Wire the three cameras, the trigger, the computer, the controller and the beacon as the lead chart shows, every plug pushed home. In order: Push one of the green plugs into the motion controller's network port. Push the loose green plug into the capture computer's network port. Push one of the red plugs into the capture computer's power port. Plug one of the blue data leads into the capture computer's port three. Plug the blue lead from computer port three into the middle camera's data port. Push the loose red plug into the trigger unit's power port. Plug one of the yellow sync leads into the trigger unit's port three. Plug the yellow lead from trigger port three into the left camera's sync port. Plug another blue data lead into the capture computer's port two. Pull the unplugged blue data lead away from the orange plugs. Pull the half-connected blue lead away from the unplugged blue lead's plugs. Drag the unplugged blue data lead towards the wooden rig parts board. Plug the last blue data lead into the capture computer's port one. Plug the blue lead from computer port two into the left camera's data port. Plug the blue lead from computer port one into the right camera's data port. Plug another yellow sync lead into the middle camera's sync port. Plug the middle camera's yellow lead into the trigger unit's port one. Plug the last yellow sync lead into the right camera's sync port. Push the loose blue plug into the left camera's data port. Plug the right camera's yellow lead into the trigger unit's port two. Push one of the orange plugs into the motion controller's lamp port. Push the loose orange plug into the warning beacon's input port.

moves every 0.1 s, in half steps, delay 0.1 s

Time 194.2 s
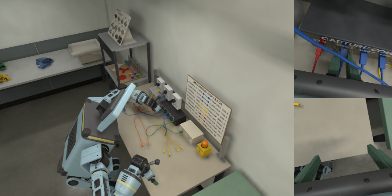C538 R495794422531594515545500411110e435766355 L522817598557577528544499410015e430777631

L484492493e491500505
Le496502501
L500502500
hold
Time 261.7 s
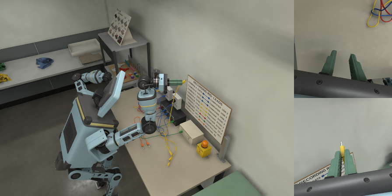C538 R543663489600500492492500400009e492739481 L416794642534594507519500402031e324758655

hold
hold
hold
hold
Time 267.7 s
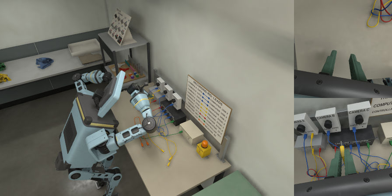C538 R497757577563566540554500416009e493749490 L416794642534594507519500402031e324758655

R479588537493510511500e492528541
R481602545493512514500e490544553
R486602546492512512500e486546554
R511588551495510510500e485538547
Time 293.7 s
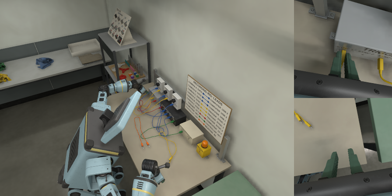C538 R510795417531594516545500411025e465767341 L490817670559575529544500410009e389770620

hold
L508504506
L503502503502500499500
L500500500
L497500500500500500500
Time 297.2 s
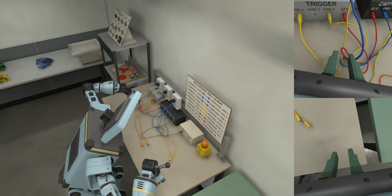C538 R510795417531594516545500411025e465767341 L471807624565576503504501400025e360756610

L541500400498538501500e532518520
L539502401500538500500
L539500401500540500500
L538502400498540501500
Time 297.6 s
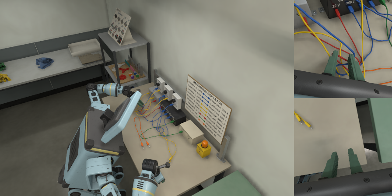C538 R510795417531594516545500411025e465767341 L479807602563576485476501403025e368760614

L538500400498538501500
L537502398498538501500
L535502396498540501500
L537500401499540498500
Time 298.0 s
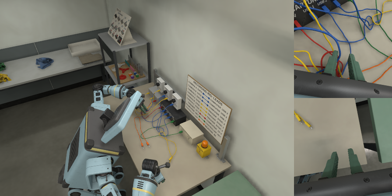C538 R510795417531594516545500411025e465767341 L487807581556576468450500414025e382765618

L538500402499538498500
L537500401500538500500
L538500400500538500500
L538500400500538500500e604532496
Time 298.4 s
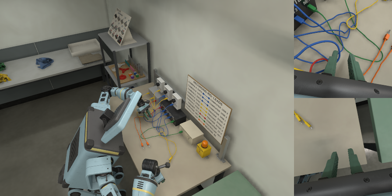C538 R510795417531594516545500411025e465767341 L494807560545576453427500431025e401773620

L539500401500538500500e607528488
L538498400500538500500e608528479
L537500401498538501500e610526469
L537500401500538500500e607524462
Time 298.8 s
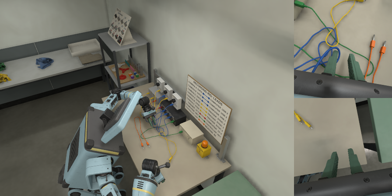C538 R510795417531594516545500411025e465767341 L502807539529576442411500455025e425779615

L537500401500538500500e608520451
L537500398499538498500e606514442
L537502398499538498500e602512435
L537500398500538500500e597508428
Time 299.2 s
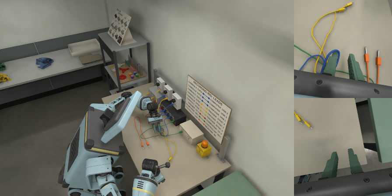C538 R510795417531594516545500411025e465767341 L510807519513577437402501481025e447782603

L534500395498540501500
L535502389499540498500
L538502400500538500500
L536502406500538500500
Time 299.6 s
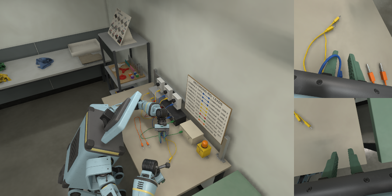C538 R510795417531594516545500411025e465767341 L517807497493576436401500510025e466783583

L535502405500538500500e566486386
L536506404499536498500e558482380
L534518411500528497500
L530530424502520499500
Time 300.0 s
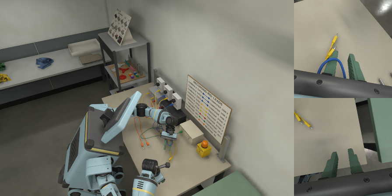C538 R510795417531594516545500411025e465767341 L524809477477576439407500535024e478781558

L523528447502512499500
L513520468
L505510488
hold
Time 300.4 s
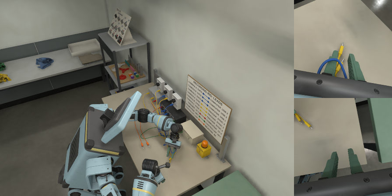C538 R510795417531594516545500411025e465767341 L527813469474577441409500541024e480781548

L503500500500500500500
hold
L502500499
hold
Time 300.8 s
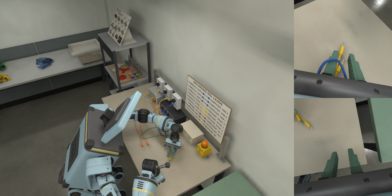C538 R510795417531594516545500411025e465767341 L528813469473577441409500541024e481781547

hold
L498516488500504500500
L495532478500510500500
L492542475500512500500
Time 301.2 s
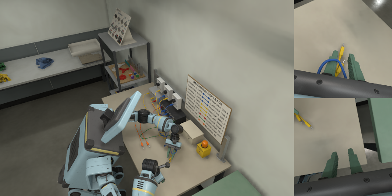C538 R510795417531594516545500411025e465767341 L527815468472576442410500544024e481782546

L493540477500510500500
L494534481500506500500
L496526485500504500500
L497522490
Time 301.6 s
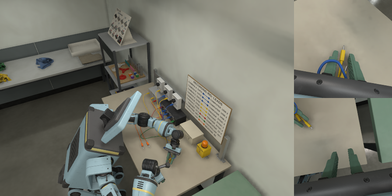C538 R510795417531594516545500411025e465767341 L526823463468576444413500550024e480786539

L497520490
L498514494
hold
L500506497503500500490
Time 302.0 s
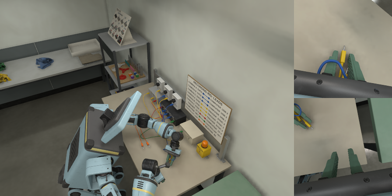C538 R510795417531594516545500411025e465767341 L525825463468576444413500550024e480787538

L500506497503500500490
L500506497501500502490
L497506500500498500493
L497506500500498500494
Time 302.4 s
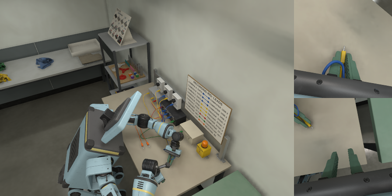C538 R510795417531594516545500411025e465767341 L526825462468576444414500550009e480787537

L497506500501500502495
hold
hold
L500506500
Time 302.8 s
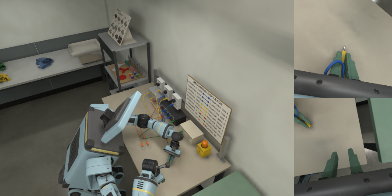C538 R510795417531594516545500411025e465767341 L525825462468576444413500550009e480787538

L498496504500496500500e502494514
L498476510502492499500
L497444521500488500500
L496418532500482500500
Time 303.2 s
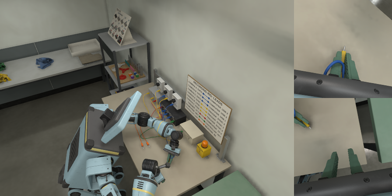C538 R510795417531594516545500411025e465767341 L525820464471576443411500546009e480785543

L495410544501474502500
L492418549501466502500e487468587
L490440550498462501500e480476591
L490466550498462501500
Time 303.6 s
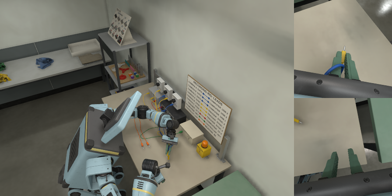C538 R510795417531594516545500411025e465767341 L523803474485577438403500524009e478778561

L492484546500462500500
L492490546500462500500
L492490546500462500500
L490490547500462500500
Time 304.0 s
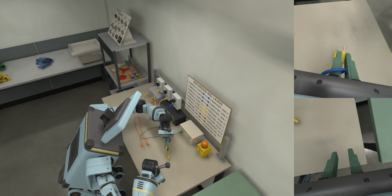C538 R510795417531594516545500411025e465767341 L521800484504576436400500495009e471778576

L490490547500462500500
L492490549501462502500
L492490549500462503500e465478551
L492490549500462500500e465482545
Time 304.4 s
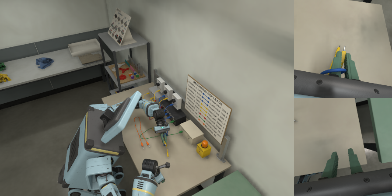C538 R510795417531594516545500411025e465767341 L519798494521577439406500467009e464775588

L492488549500462500500e464484544
L490490550501462502500
L490490550501462502500
L490490550500462500500
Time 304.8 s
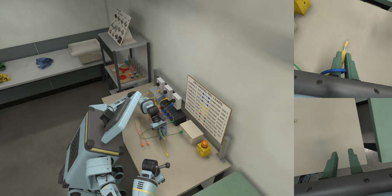C538 R510795417531594516545500411025e465768341 L517796505537577448419500442009e457772597

L490490550500460500500
L490490550500460500500
L492490549500462500500
L492490549501462502500
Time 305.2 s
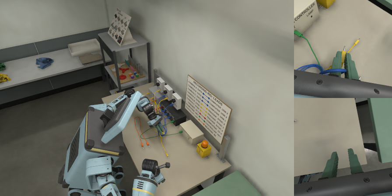C538 R510795417531594516545500411025e465768341 L515794516551576460439500421009e450770602

L492490549501462502500
L492490549500460500500
L492490549500460500500e482484513
L490490550503462500500e485484510
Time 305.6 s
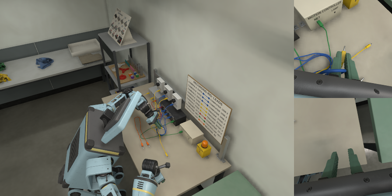C538 R510795417531594516545500411025e465768341 L514792526560576477465499406009e446767606

L489490549501462502500e487484509
L489490549500462500500
L490490550500460500500
L487490550501460502500
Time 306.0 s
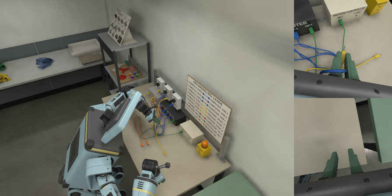C538 R510795417531594516545500411025e465768341 L512790537564576495493499400009e443765607

L487490550501462502500
L487490550501462502500
L487490550500460500500
L487490550502460499500
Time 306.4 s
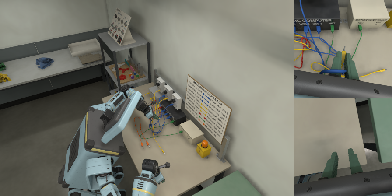C538 R510795417531594516545500411025e465768341 L509787548563577514522499402009e442763608

L507492554503464500500
L539494564501470502500e500492500
L567498567500478500500e506494495
L587502560500490500500
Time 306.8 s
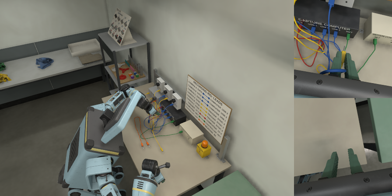C538 R510795417531594516545500411025e465767341 L516786561558577528543500410009e442762608

L596504552
L595504548
L580502539
L555502524e518498487
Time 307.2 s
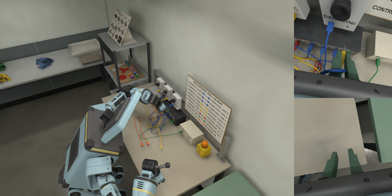C538 R510795417531594516545500411025e465767341 L535787571557577528544500410009e448764604

L530500514
hold
L503498500
hold
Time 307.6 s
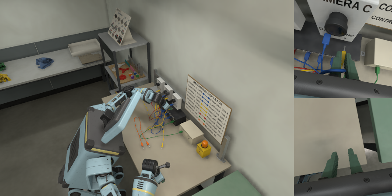C538 R510795417531594516545500411025e465768341 L539787572558577528544500410009e449763603

hold
hold
hold
hold
hold
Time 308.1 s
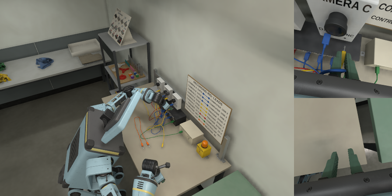C538 R510795417531594516545500411025e465768341 L539787572558577528544500410009e449763603

L509502508
L517504514500498500500
L519504513
L518502509
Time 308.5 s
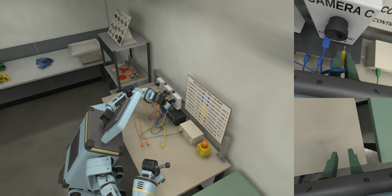C538 R510795417531594516545500411025e465768341 L542787574557577528545500410009e449763603

L516500507
L515500508
L518502509500500497500
L522504510502502496500
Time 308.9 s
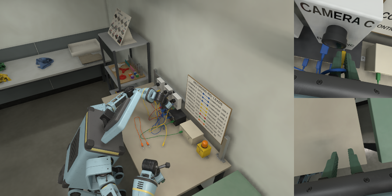C538 R510795417531594516545500411025e465768341 L545787576558576529545500411009e451764601

L523504512502502496500
L523504512502500496500
hold
hold
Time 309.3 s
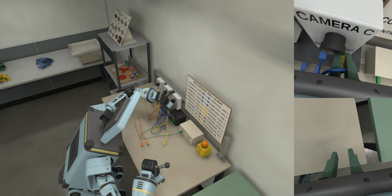C538 R509795417531594516545500411025e465768341 L547787577558576529544500410009e452764601

hold
L510504505
L504502502502500499500
L502502499
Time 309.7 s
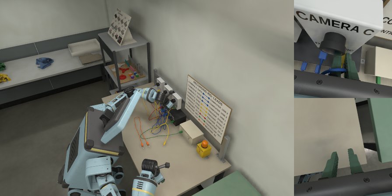C538 R510795417531594516545500411025e465768341 L547787577558576529545500410009e452764601

L497500497500500500500
hold
L497500497498500501500
hold
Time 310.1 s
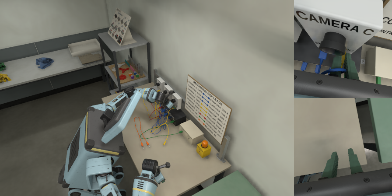C538 R510795417531594516545500411025e465768341 L547787577558576529545500411009e452764601

hold
L497500497500500500516
hold
hold
hold
